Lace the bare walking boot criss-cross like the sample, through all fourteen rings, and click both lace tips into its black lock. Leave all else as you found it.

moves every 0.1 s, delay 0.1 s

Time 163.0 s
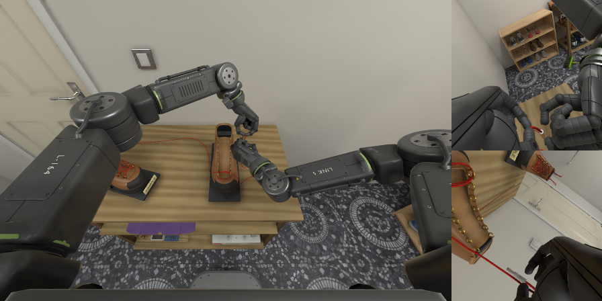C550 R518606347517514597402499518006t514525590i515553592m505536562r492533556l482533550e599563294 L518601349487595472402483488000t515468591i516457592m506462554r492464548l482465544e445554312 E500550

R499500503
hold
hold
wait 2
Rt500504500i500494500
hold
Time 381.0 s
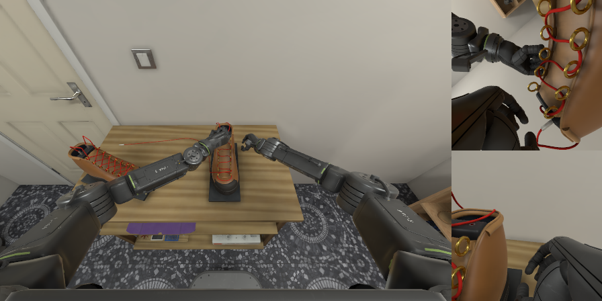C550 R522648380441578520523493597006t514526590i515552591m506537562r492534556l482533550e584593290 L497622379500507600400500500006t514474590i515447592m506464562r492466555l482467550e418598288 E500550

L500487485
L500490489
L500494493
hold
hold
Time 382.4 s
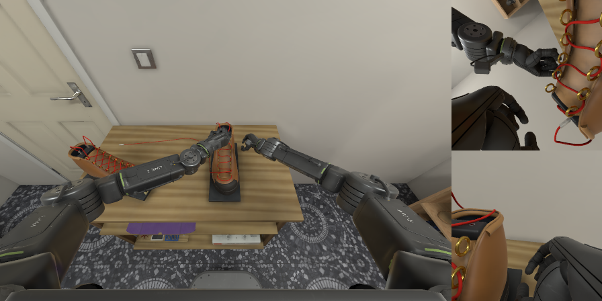C550 R522648380441578520523493597006t514526590i515552591m506537562r492534556l482533550e584593290 L497617373501507600400500501006t514474590i515447592m506464562r492467555l482467550e414595288 E500550

R506493497 L486488486499499498500
R509490497 L480483482496499496500
R509489497 L478482482493498494500
R509488497 L479485485489498490500
R509487497 L481488489487497488500
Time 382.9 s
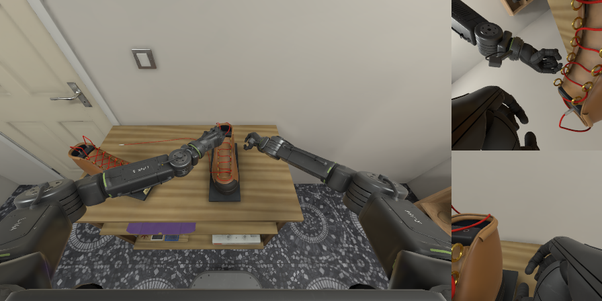C550 R525645380441579520523493597006t514526590i515552591m506537562r492534556l482533550e587592289 L490612368499513599400505499006t514474590i515447592m506464562r492467555l482467550e406591286 E500550

R510485496501500499500 L483490493485497486500
R510484495 L484491494484496486500
R511483494502500499500e514490497 L484492494484496485500
R510483493502500499500 L484492494484496485500
R509482492503500498500 L484492495484496485500
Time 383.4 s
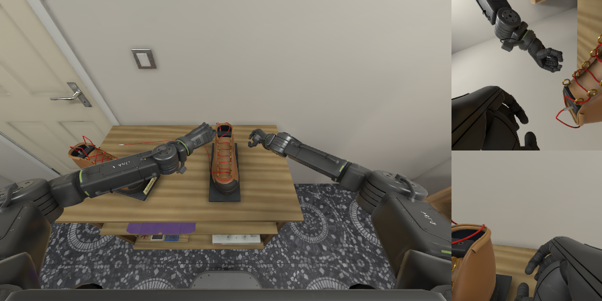C550 R529639378442579521523491597006t514526590i515552591m506537562r492534556l482533550e593589288 L482609364500537593404525490006t514474590i515447592m506464562r492467555l482467550e398585283 E500550

R507480492503501498500 L484492495484496485500
R505479491503501498500 L484492495484496485500
R505480490503501498500 L483492495484497485500
R504480490504500498500 L483492495484497485500
R504480490504500497500 L484492495484496486500
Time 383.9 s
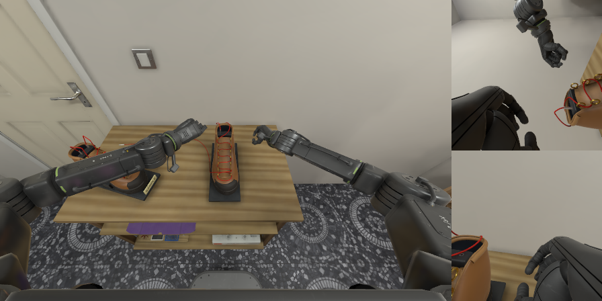C550 R532630375445580526524486596006t514526590i515552591m506537562r492534556l482533550e599586285 L475606362506559581413542476006t514474590i515447592m506464562r492467555l482467550e392579279 E500550

R503479489504500497500 L486493495484494486500
R502479488504501497500 L487495495485493487500
R501480488505501497500 L490497495486490487500e495493497
R501481488505501497500 L493499495487488488500
R500481487505500497500e507494496 L495500495488486488500
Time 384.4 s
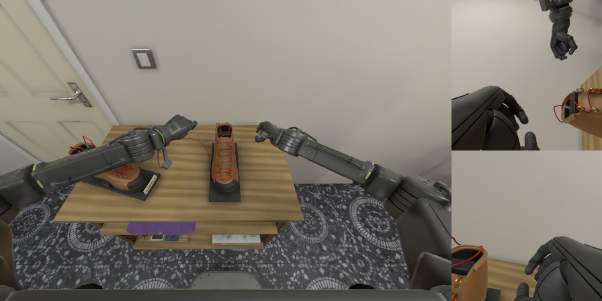C550 R534621370450580532524478594006t514526590i515552591m506537562r492534556l482533550e604584282 L469605360512574566427551455006t514474590i515447592m506464562r492467555l482467550e387573277 E500550

R499483486505500496500 L496500495488486489500
R498484485505501496500 L496500495488485489500
R497486485506501496500 L496500495488485489500
R496486485506501496500 L496501496488485489500
R495487485505500496500 L496501496488485489500
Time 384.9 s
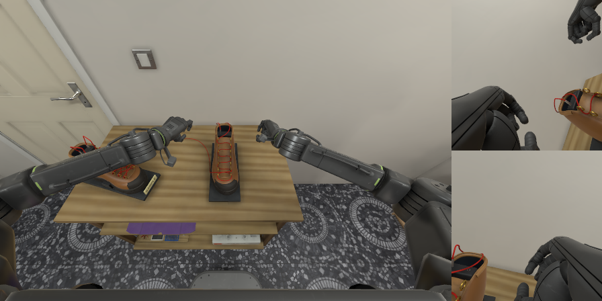C550 R533614365455580539524469592006t514526590i515552591m506537562r492534556l482533550e607583279 L467606358513584553449551431006t514474590i515447592m506464562r492467555l482467550e387575276 E500550

R495489485505500497500 L496501496488485489500
R494491486505501497500 L496501495488485489500
R494493486505501497500 L496500495488485490500
R493493486505501497500 L495500495488484490500
R494495488504500497500 L495500495488484489500
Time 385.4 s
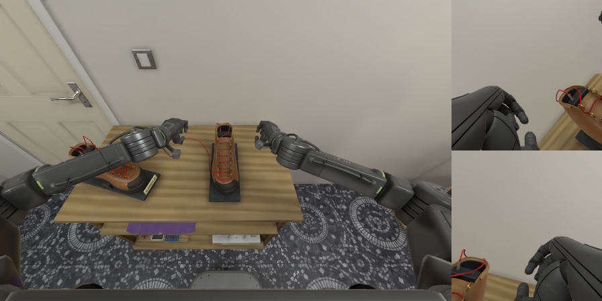C550 R531610359460580546523460589006t514526590i515552591m506537562r492534556l482533550e607585277 L465606356517590539475543413006t514474590i515447592m506464562r492467555l482467550e389577276 E500550

R495495489503500498500 L496501495488485489500
R496496492503500498500 L496501496489487490500
R497497493 L497501496491488492500
R497498494502500499500 L497500497493491494500
R498498494501500499500 L498500497495494496500
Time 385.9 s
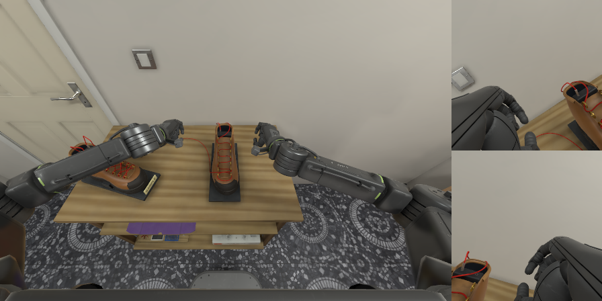C550 R529608355463579549522456587006t514526590i515552591m506537562r492534556l482533550e607586277 L464607354523593528501529404006t514474590i515447592m506464562r492467555l482467550e390578277 E500550

R499498496501501499500
hold
hold
hold
R500500499
B506507500
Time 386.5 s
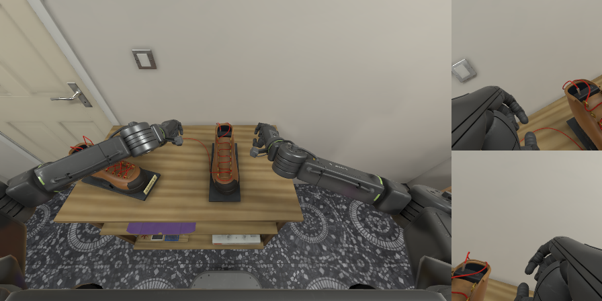C550 R528608354464578550522455586006t514526590i515552591m506537562r492534556l482533550e606587277 L463607354525593526505525403006t514474590i515447592m506464562r492467555l482467550e390578278 E500550

B516518500
B527530500
B533537500
L494503504 B536540500
B534537500
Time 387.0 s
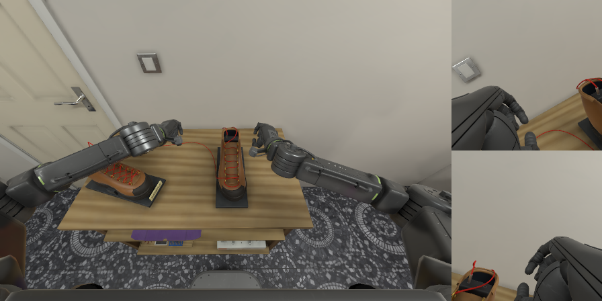C550 R527608355464578551522455586006t514526590i515552591m506537562r492534556l482533550e605587278 L462607355524593526505525403006t514474590i515447592m506464562r492467555l482467550e389578279 E500550

B527530500
B517519500
hold
hold
B497497500
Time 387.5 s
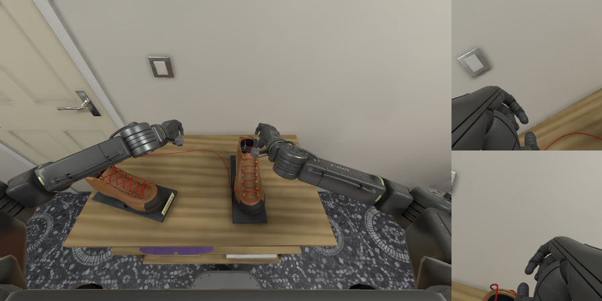C550 R529608353464579550522455586006t514526590i515552591m506537562r492534556l482533550e609586275 L464608353525593525505525403006t514474590i515447592m506464562r492467555l482467550e392578276 E500550

B493493499
B494493499
hold
hold
hold
